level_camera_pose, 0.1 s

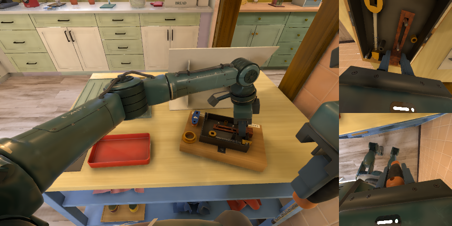R 189 205 92, 0 100 -1, 100 0 10, 33. L 243 405 371, 25 96 -7, 30 -1 95, 28. Base. Head 19 42. Camera 472, 0 67 74, 100 0 0
R547551273500600499600500510033 L561601343525596493530499595028 B500500500 E500500

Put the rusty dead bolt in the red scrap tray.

R547551273500600499600500510000 L561600343525596493530499595000 E499500
